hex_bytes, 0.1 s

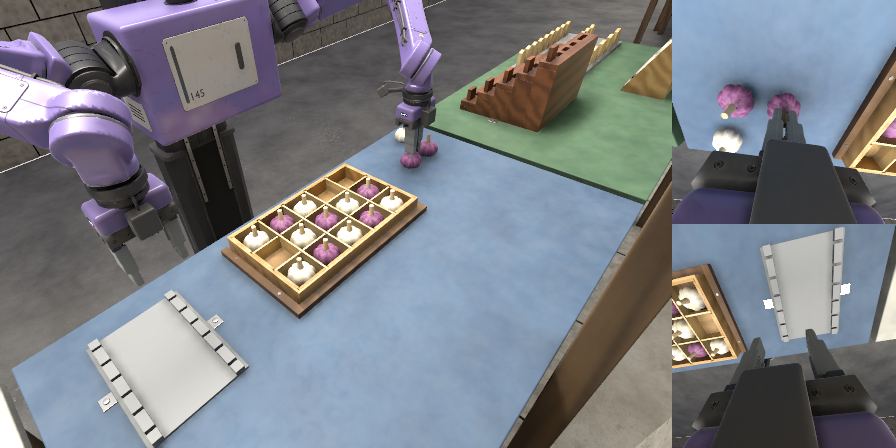R -282 409 399, 0 100 0, -69 0 -72, 60. L 167 527 883, 0 100 0, -69 0 -73, 9. Base. Camera 582, -3 66 75, 100 5 0

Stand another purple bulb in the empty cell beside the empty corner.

8008008008008008005C0800800800800800800EC8800800800
